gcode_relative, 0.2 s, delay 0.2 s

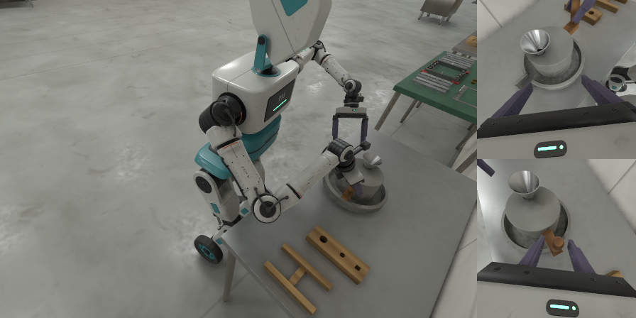R 504 57 899, 39 44 -81, 75 -66 0, 60. L 409 309 903, 40 -47 -79, -76 -64 0, 128. Base. Camera 435 -739 1599, -36 62 -69, 82 57 8

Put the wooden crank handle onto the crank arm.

T1 G91 G1 X-21.9 Y-24.7 Z28.3
